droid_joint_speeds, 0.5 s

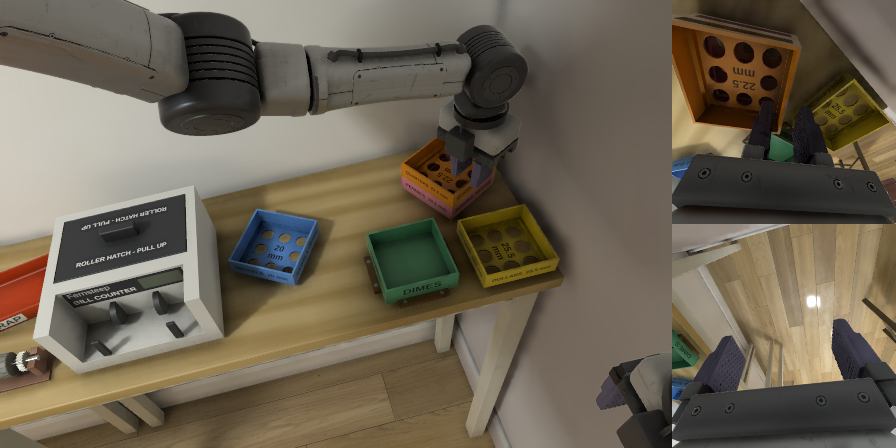R joints 45 3 -63 70 40 -92 55, 517 30 172, 0 0 -100, 0 -100 0, 94. L joints 27 31 -19 58 36 -80 29, 529 453 87, 0 0 -100, 52 -85 0, 24. Torso joints 618. Camera 294 -33 620, 3 64 -77, 98 -18 -11

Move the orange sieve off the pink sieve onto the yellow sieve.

[0.00, 0.00, 0.00, 0.00, 0.00, 0.00, 0.00, 0.00, 0.04, -0.07, -0.02, -0.22, -0.03, 0.16, -0.07, 1.00, 0.000]
